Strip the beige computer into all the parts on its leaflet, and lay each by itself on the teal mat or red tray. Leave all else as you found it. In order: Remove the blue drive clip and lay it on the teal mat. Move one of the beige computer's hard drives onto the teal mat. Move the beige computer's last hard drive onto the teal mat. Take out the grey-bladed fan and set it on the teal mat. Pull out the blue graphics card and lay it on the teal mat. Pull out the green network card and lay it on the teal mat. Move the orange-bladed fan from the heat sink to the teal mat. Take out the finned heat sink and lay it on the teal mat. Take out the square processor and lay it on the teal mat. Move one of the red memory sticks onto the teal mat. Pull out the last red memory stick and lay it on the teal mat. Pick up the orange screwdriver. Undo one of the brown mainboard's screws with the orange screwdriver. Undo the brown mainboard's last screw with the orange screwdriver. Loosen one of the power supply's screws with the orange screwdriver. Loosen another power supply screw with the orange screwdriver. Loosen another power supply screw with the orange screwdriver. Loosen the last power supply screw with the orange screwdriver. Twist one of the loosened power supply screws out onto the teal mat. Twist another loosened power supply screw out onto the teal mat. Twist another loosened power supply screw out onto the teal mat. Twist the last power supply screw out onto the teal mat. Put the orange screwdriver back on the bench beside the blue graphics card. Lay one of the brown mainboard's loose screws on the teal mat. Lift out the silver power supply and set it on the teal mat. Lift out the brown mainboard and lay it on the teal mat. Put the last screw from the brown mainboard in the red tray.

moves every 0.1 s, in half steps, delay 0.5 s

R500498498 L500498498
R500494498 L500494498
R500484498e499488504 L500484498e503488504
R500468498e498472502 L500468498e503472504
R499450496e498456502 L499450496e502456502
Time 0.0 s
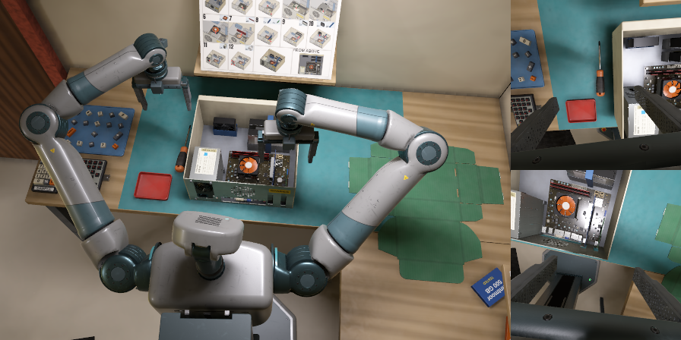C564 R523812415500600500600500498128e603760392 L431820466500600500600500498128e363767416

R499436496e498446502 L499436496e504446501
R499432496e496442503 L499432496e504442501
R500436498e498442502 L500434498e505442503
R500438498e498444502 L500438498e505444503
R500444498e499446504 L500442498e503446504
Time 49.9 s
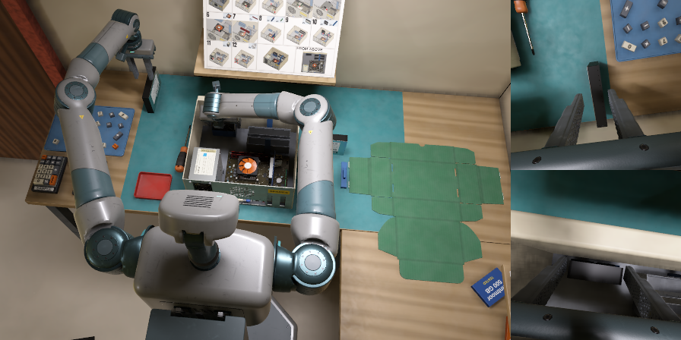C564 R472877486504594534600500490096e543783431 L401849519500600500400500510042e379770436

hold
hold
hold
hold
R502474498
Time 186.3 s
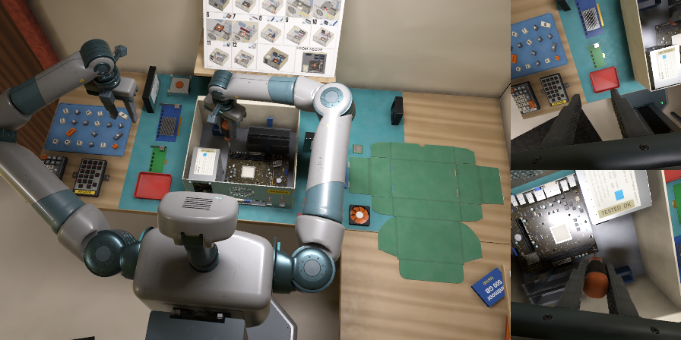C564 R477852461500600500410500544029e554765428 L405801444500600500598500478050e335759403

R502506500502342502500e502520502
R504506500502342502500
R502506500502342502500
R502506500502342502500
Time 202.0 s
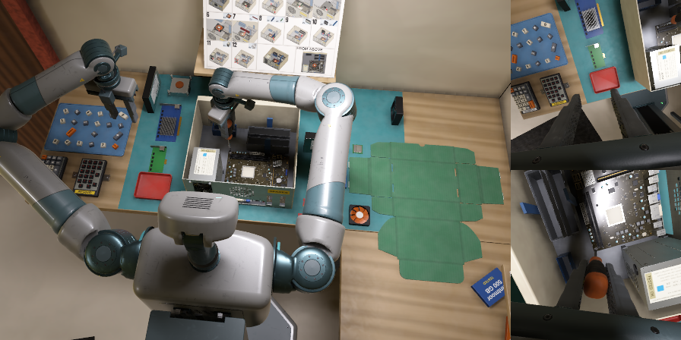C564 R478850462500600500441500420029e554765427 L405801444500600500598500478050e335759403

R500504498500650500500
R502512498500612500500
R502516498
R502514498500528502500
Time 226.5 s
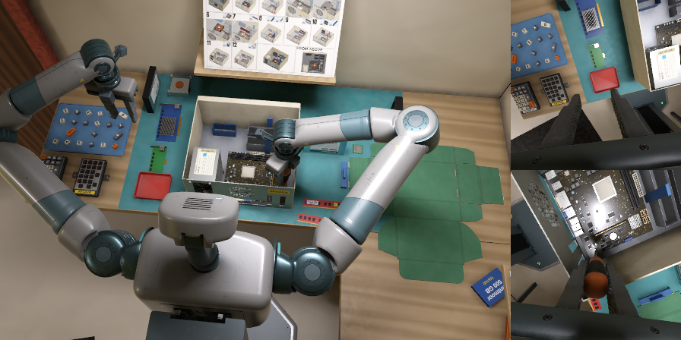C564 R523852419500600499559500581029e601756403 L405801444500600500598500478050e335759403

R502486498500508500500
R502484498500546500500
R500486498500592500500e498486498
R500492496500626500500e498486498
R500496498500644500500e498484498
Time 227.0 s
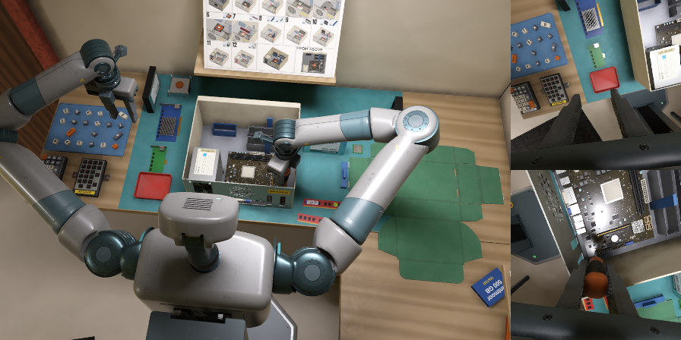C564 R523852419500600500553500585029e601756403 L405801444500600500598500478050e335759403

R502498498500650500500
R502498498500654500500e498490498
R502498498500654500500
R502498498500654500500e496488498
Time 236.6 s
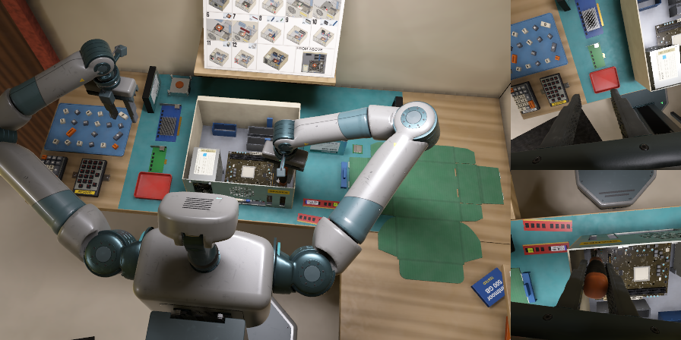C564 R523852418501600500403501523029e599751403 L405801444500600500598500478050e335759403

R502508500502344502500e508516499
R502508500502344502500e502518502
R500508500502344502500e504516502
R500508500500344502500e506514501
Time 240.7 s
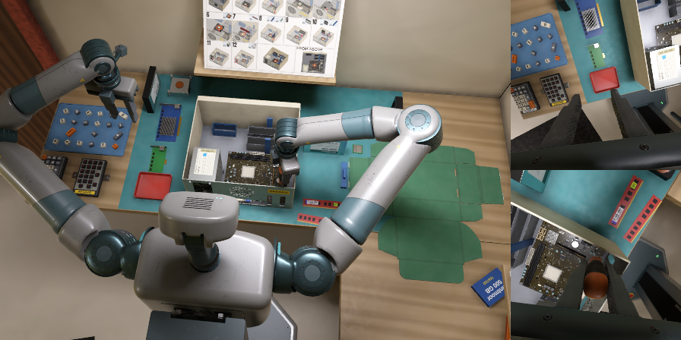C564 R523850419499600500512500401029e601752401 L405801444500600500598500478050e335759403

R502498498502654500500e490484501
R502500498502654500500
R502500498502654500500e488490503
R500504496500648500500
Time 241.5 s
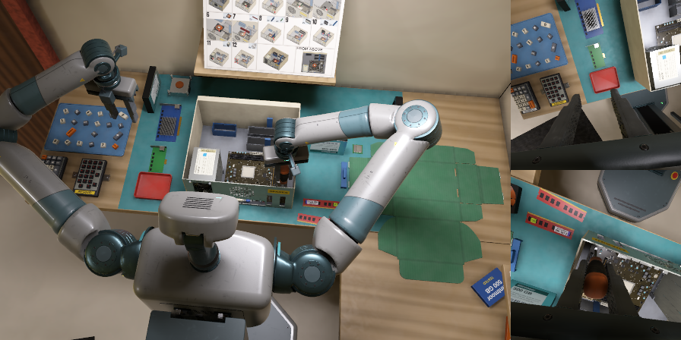C564 R523850419500600501400500499029e599748402 L405801444500600500598500478050e335759403

hold
hold
hold
R504510498500454500500e515540505
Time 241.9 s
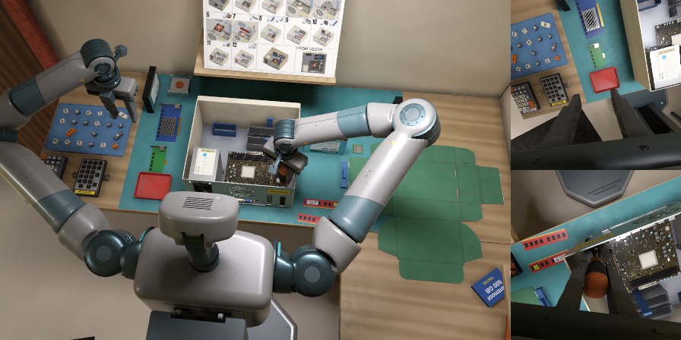C564 R523851418500600500421500561029e597747402 L405801444500600500598500478050e335759403

R504510498500406500500
R504510498500368500500
R504510500500352502500e512530501
R504510500500346502500e506522501
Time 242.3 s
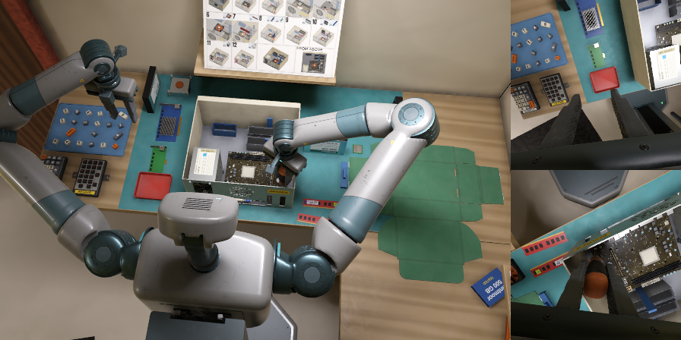C564 R523852418501600500423501564029e597747403 L405801444500600500598500478050e335759403

R504510500500344502500e508516499
R504510500502344502500e504516500
R502510500502344502500
R502510500502344502500
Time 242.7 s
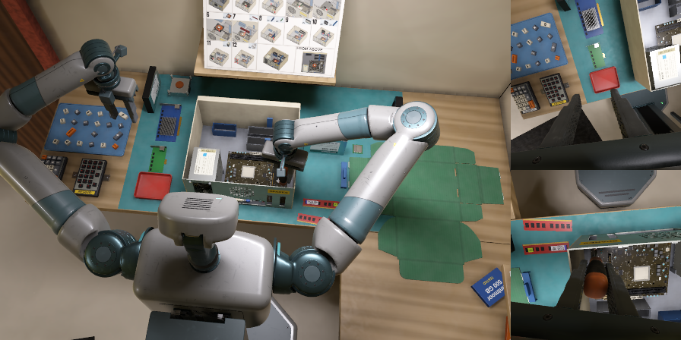C564 R523852418501600500403501523029e599751403 L405801444500600500598500478050e335759403

R502510500502344502500e506518501
R502510500502344502500e504518502
R502510500502344502500e502516502
R500510500502344502500e504516502
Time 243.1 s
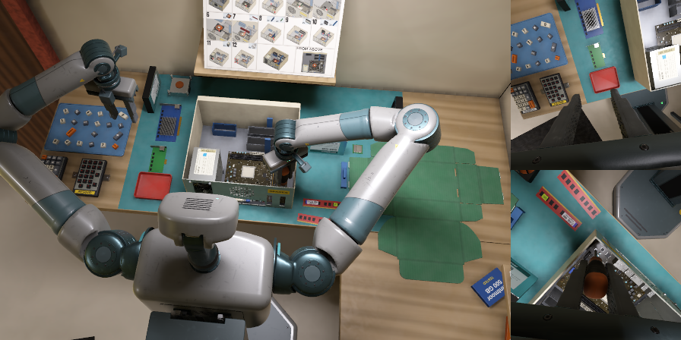C564 R523852418500600500418500443029e600753402 L405801444500600500598500478050e335759403

R500510500500342502500e506514501
R500510500500342502500e500516504
R500510500500342502500e504516504
R500510498500344502500e504518504
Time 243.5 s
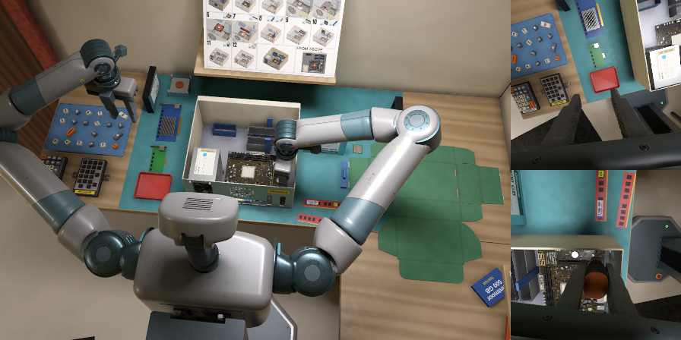C564 R523852418500600500487500401029e601754402 L405801444500600500598500478050e335759403

R500510498500344502500e504518504
R500510498500344502500e504518504
R500510496500344502500e502516504
R500510496500344502500e502514504
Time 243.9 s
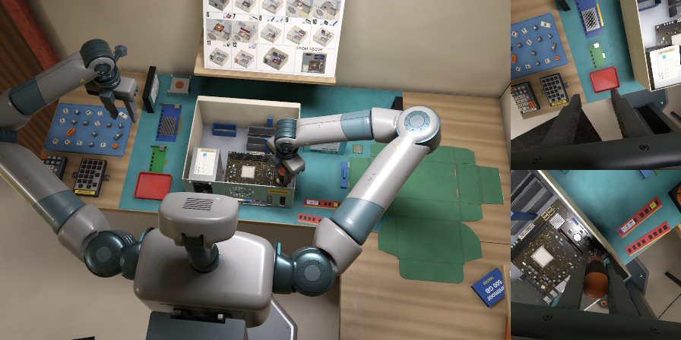C564 R523852419500600499565499424029e601755402 L405801444500600500598500478050e335759403

R502510496500342502500e500516504
R502510496500348502500e504514502
R502510496500384502500
hold
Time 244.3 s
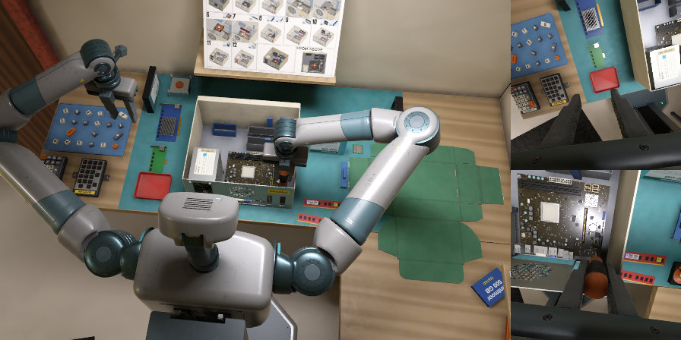C564 R523852419500600499600500498029e601756403 L405801444500600500598500478050e335759403

hold
hold
hold
hold
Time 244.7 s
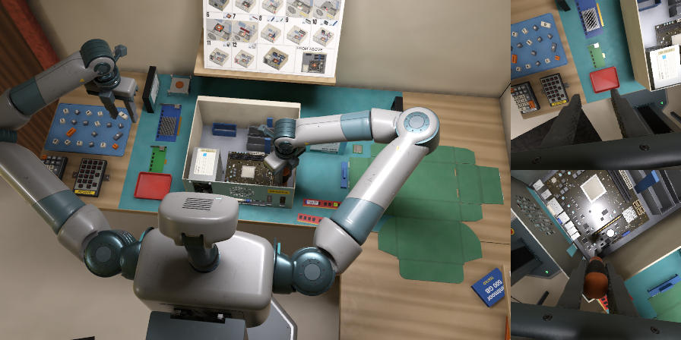C564 R523852419500600499569500572029e601757403 L405801444500600500598500478050e335759403

R502494498
R502472498
R502438498
R502400498500498500500e504444476
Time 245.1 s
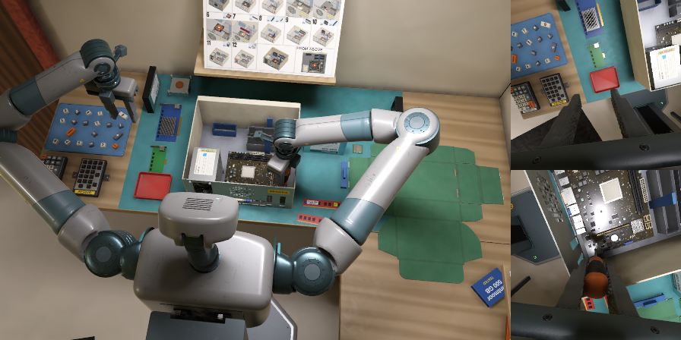C564 R523852419500600499554500584029e601758403 L405801444500600500598500478050e335759403

R500374496e503426468
R500358496e500418462
R500350496e500420460
R500348496e498426460
R502358496e497436464
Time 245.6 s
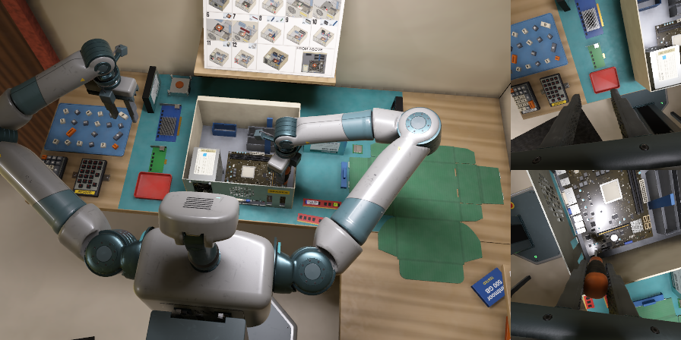C564 R523849419500600499554501584029e602756402 L405801444500600500598500478050e335759403

R502378496e493446471
R502418496
R502454498
hold
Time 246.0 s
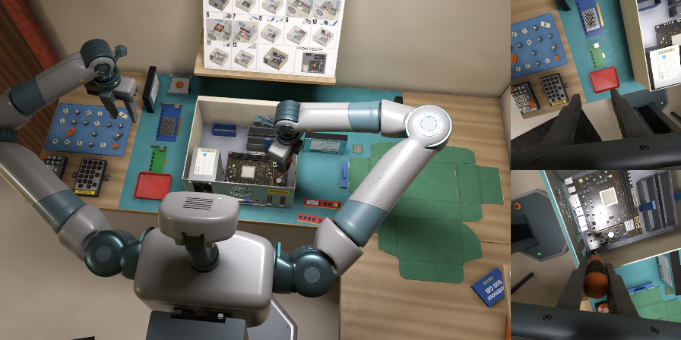C564 R523828419500600499553501585029e603744396 L405801444500600500598500478050e335759403

hold
hold
R500498496
hold
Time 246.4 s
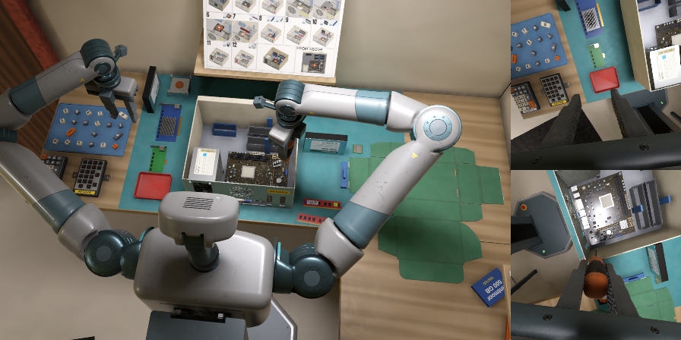C564 R523808419500600499553501585029e603734390 L405801444500600500598500478050e335759403

hold
hold
hold
hold
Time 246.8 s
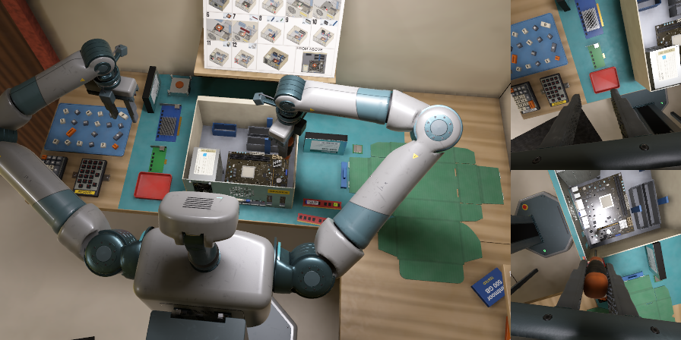C564 R523806419500600499553501585029e602734390 L405801444500600500598500478050e335759403

B498500500
B492500500
B483501500
B473502499
R499496488 B464503499
B456503499
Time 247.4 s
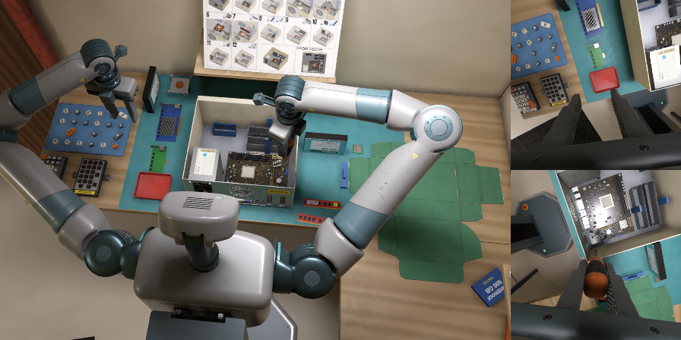C564 R523806419500600499553501585029e602734390 L405801444500600500598500478050e335759403

B449503499
B443503499
B438503499
B435504499
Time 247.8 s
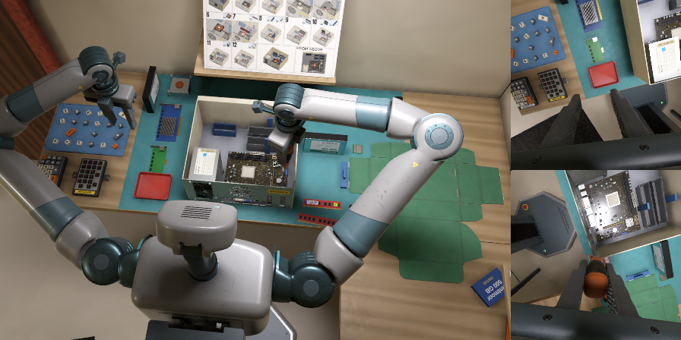C564 R522806411500600499553501585029e601733383 L404801436500600500598500478050e334759397

B432504499
B430504499
B430504499
B431504499
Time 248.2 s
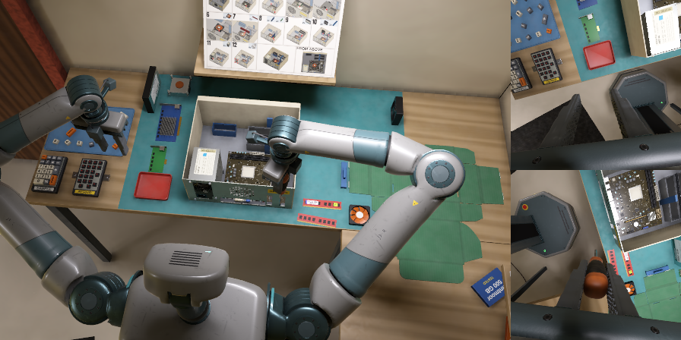C564 R518806387500600499553501585029e598733362 L401801413500600500598500478050e331759376

B433504499
B437504499
B442504499
B448503499
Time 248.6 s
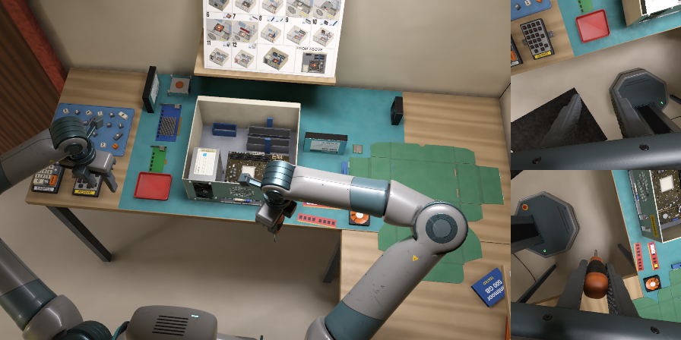C564 R514806358500600499554501584029e594734333 L397801384500600500597500478050e327759348

B455503499
B463502499
B471502499
B480501500
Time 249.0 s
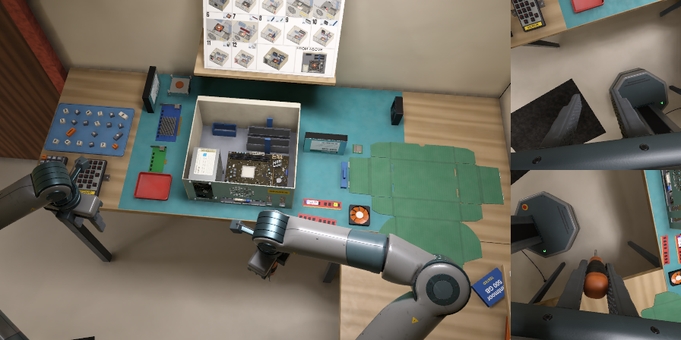C564 R510806330500600499554501584029e589734304 L392801357500600500597500477050e323759320

B489501500
hold
hold
hold
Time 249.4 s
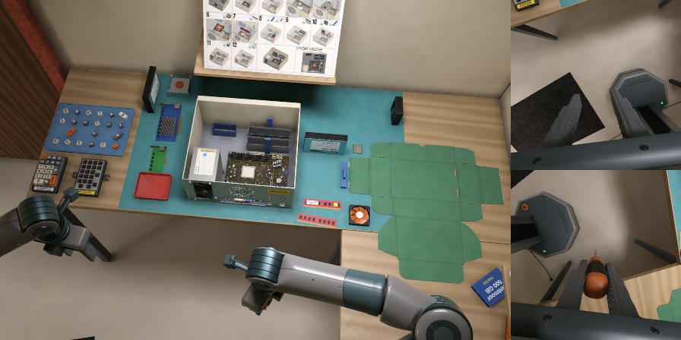C564 R507806312500600499554501584029e586734284 L390801339500600500597500477050e320759301

hold
hold
hold
hold
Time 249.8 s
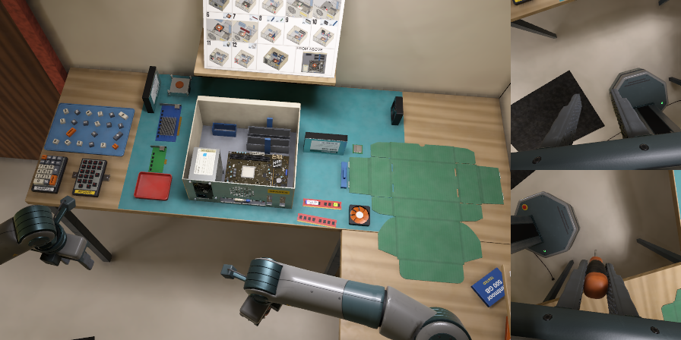C564 R506806308500600499554501584029e585734278 L389801335500600500597500477050e319759295

hold
hold
R502502498 L502502498
R502510496e500514502 L502510496e502514502
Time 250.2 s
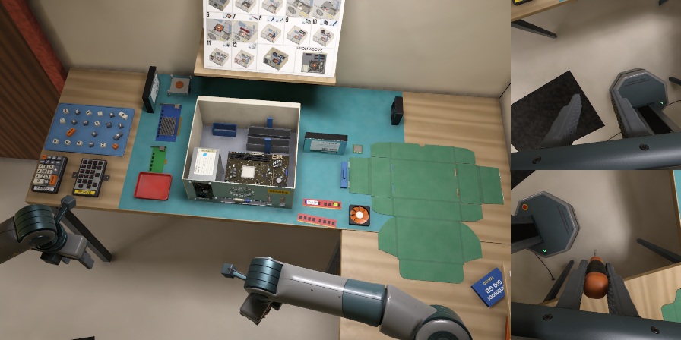C564 R506806308500600499554501584029e585734278 L389801335500600500597500477050e318759295

R502522496e500526502 L500522496e502526502
R500536496e498540502 L500534496e502540502
R500546498e498550502 L500546498e502550502
R500556498e498560504 L502556498e502558504
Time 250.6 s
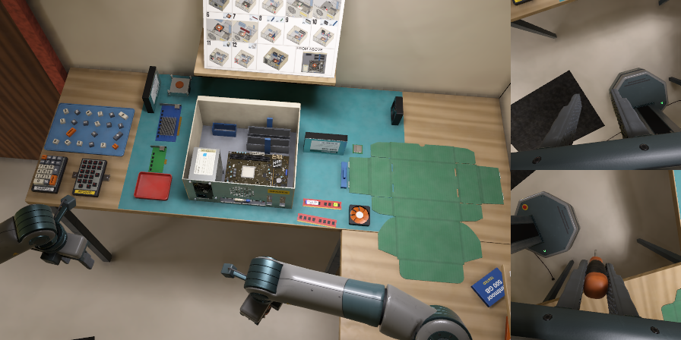C564 R506806308500600499554501584029e585734278 L389801335500600500597500477050e319759295

R502566498e501566506 L502568498e500564504
R502564498e501564506 L502564498e500562504
R502560498e500560504 L502560496e500560502
R500556498e500558504 L502554496e502558502
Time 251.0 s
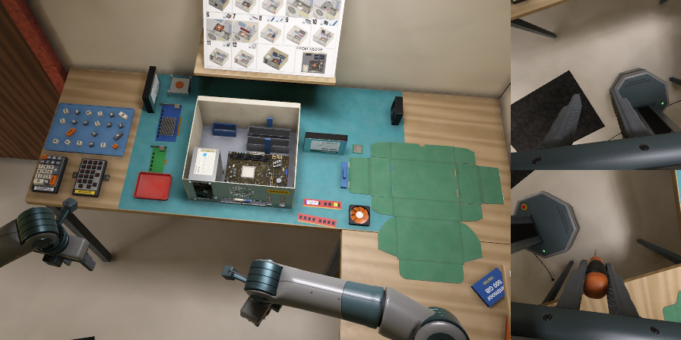C564 R506810308500600499554501584029e585737278 L389805335500600500597500477050e318762295

R500552496e498558502 L502552496e502556502
R500554496e498560502 L502554498e502558504
R502556498e500560502 L502556498e502558504
R502554498e500558502 L502554498e502558504
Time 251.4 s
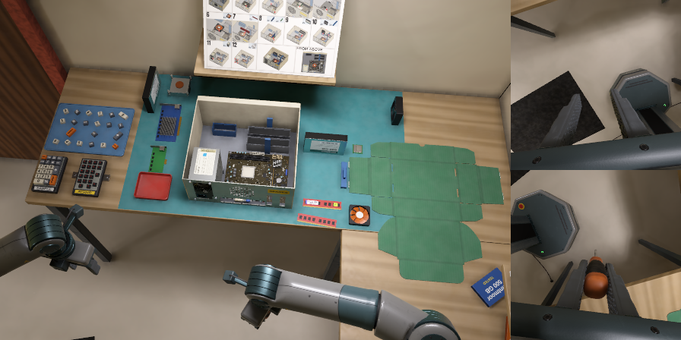C564 R506820308500600499554501584029e585746279 L389815335500600500597500477050e318771295

R502552498e500556502 L500552498e502556502
R502554498e500558502 L500554498e502556502
R500554498e498558502 L500554498e502556502
R500556498e498560502 L502556498e502558504
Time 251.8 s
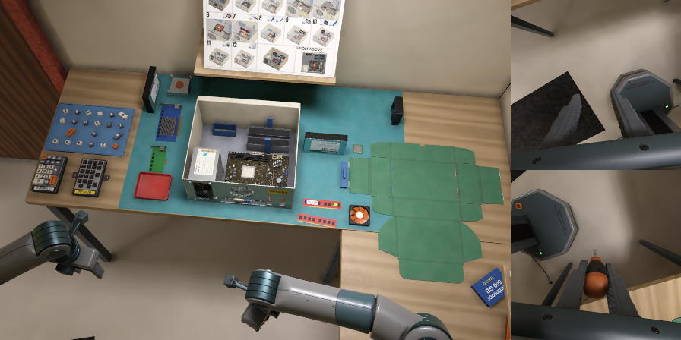C564 R506829308500600499554501584029e585755279 L389824335500600500597500477050e318780295

R500556498e498560502 L502556498e502560504
R502558498e500562502 L502556498e502560504
R502556498e500562502 L502556498e502560502
R502556498e500562502 L500556498e502560502
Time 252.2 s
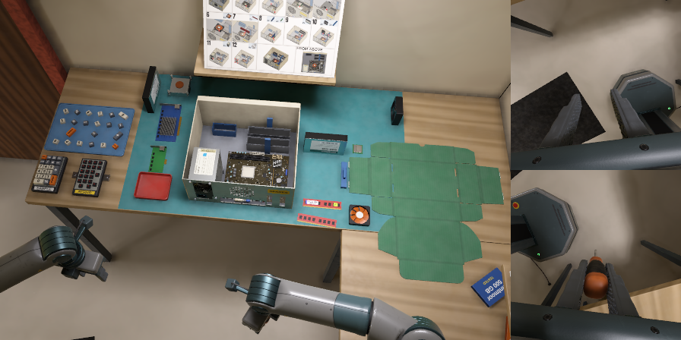C564 R506838308500600499554501584029e586764279 L389833335500600500597500477050e318789295

R500556498e500562502 L500556498e502560502
R500556498e498562502 L500556498e502562502
R500558498e498562502 L502558498e502562504
R502560498e500562502 L502560498e502562504
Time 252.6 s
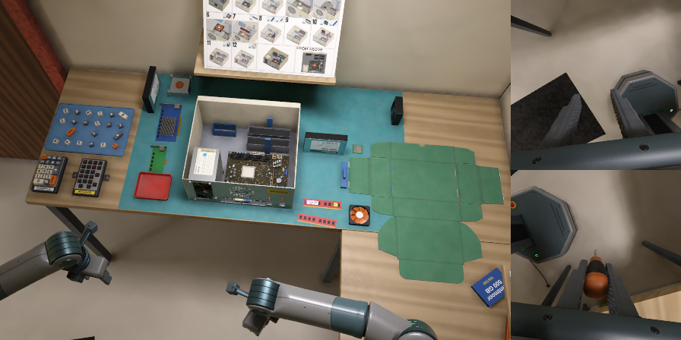C564 R506847308500600499554501584029e585773279 L389842335500600500597500477050e318798295

R502558498e500560502 L502558498e502560504
R502554496e500558502 L502554496e502558502
R500546496e498554500 L500546496e502554502
R500536498e498546498 L500536496e504546502
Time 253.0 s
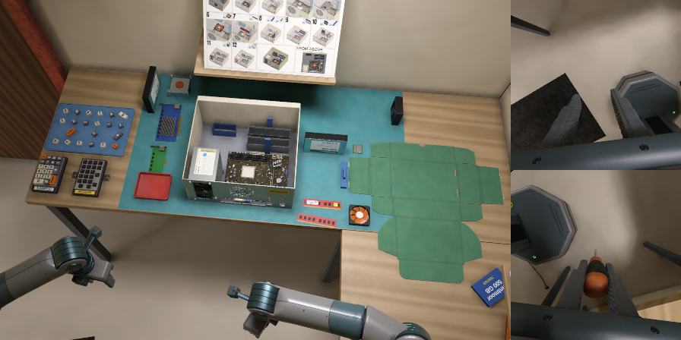C564 R506857308500600499554501584029e585782279 L389851335500600500597500477050e318807295

R500524498e498534500 L500524498e504532502
hold
hold
hold
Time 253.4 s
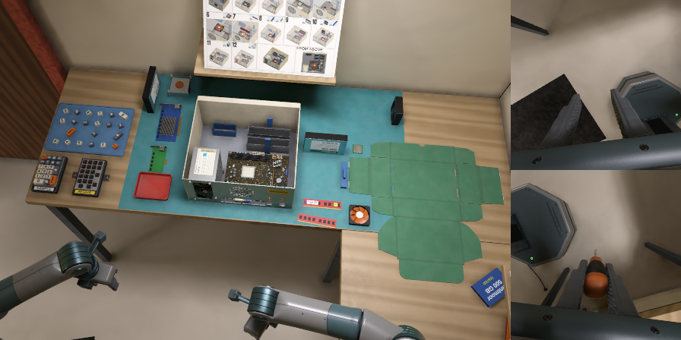C564 R506866308500600499554501584029e585792279 L389861335500600500597500477050e318817295

hold
R489498513512528501500
R479494530522558502500
R467490548535588504500e464450498
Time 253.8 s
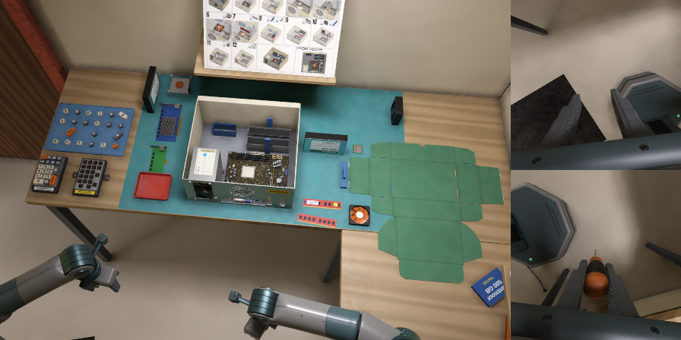C564 R506870308500600499554501584029e585797278 L389865335500600500597500477050e319822295

R460486559541606510500e451440497
R457486563544612515500e445436498
R455484563545614523500e442440500
R455484563546610531500e442448502
R456482561546606535500
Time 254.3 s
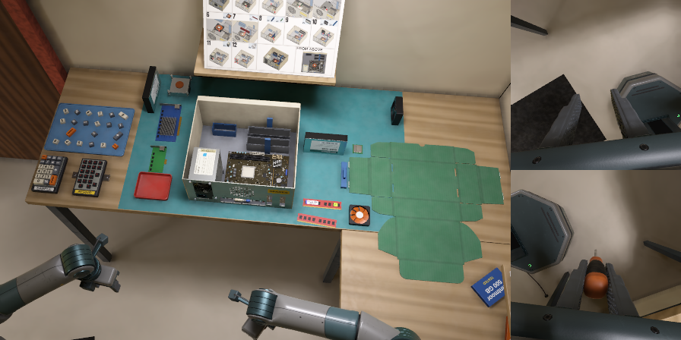C564 R505870310500600504564497577029e584796278 L389865335500600500597500477050e319823295

R458482559547602541500 L502498498
R458482559547600547500
R458482559548598553500
R456482559549594559500e450510544
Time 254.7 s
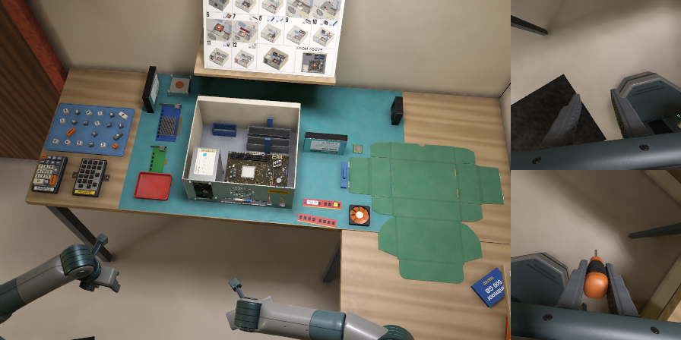C564 R498868319503597525596490527029e576786278 L389865335500600500597500477050e319823295

R456480559549590565500e454526555
R456480561552588573500
R456478561553586579500
R454476561556582586500
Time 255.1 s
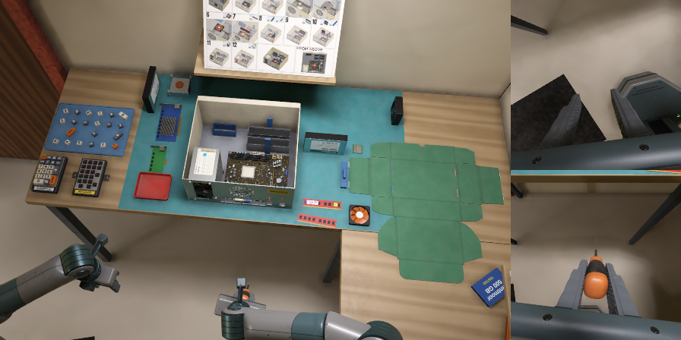C564 R492866330505588547595510470029e567779279 L389865335500600500597500477050e319823295

R452476562556578592500
R452476562557572596500e443564569
R452474560557564600500e438562563
R454474557555556603500e442566561
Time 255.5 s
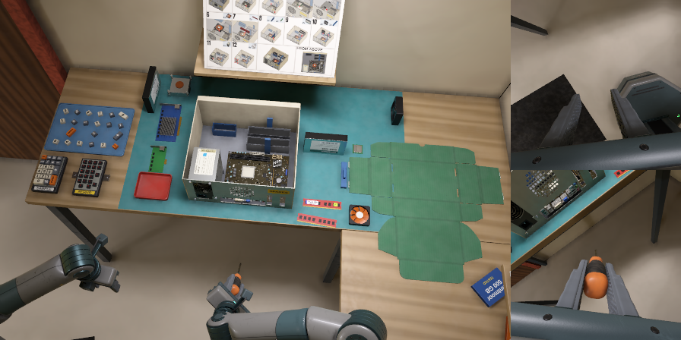C564 R485863339507575566560549437029e558781286 L389865335500600500597500477050e319822295

R454474555556550605500e446580562
R455476553556542607500e453596564
R457476553556538609500e448584554
R455476553556530611500e433544535
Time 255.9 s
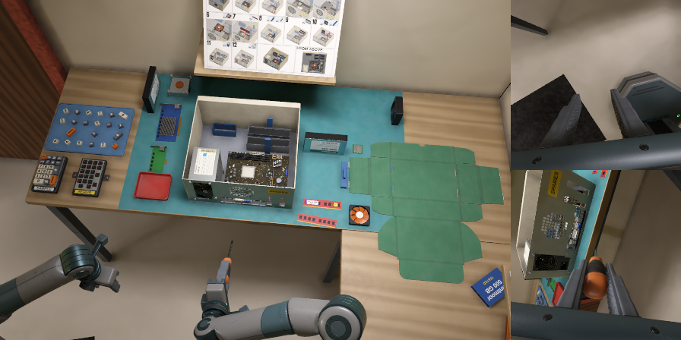C564 R477860350509556582500583444029e550789297 L389865335500600500597500477050e319823295

R455474553557524613500e418506519
R459476547551514603500e414486507
R466478538544508590500e422484502
R479484524531502559500e448490502
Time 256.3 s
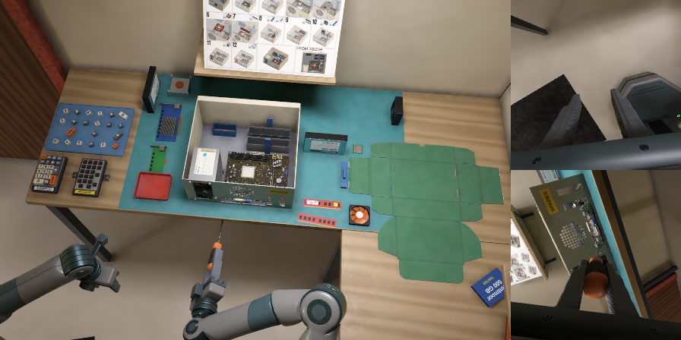C564 R470856359509534593441578477029e541800306 L389865335500600500597500477050e319823295

Re470498501
R498494502507500513500
hold
hold
